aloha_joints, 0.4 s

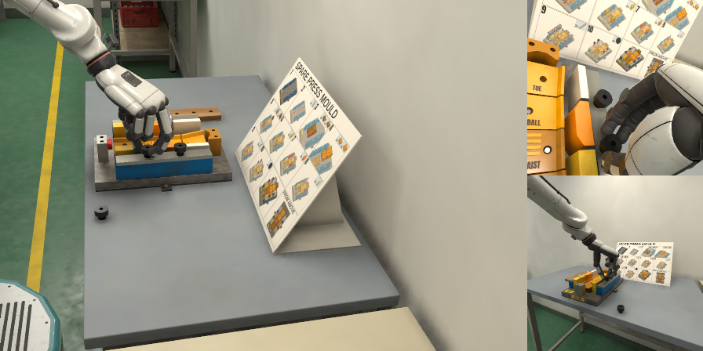R joints 13 1 122 -38 26 37, 590 -150 103, 2 -2 -100, 85 -53 3, 17, tips 17 48 176, 34 85 176, 8 88 178, -14 61 79, -31 59 72. Torso joints 468. Base. Camera 517 -1343 750, 25 82 -52, 97 -25 6
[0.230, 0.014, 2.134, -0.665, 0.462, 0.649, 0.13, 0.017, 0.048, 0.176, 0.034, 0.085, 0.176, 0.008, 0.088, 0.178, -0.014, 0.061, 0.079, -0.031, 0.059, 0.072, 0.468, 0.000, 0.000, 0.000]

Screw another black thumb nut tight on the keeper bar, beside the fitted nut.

[0.230, 0.015, 2.130, -0.683, 0.476, 0.672, 0.17, 0.016, 0.045, 0.176, 0.035, 0.088, 0.177, 0.008, 0.091, 0.178, -0.015, 0.060, 0.080, -0.031, 0.059, 0.072, 0.469, 0.000, 0.000, 0.000]
